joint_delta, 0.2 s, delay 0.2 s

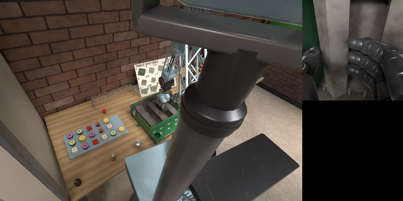R joints 23 43 2 119 -29 16 -95, 586 -236 73, 3 -13 -99, -20 97 -13, 49, tips 0 -74 180, 30 -1 168, 0 -2 168, -30 -2 167. Torso joints 594. Base. Camera -126 310 947, 63 -37 -68, -43 -90 9

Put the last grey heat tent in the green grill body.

R499499499500500501500514t500491495i500507505m500507505r500507505 B500500500
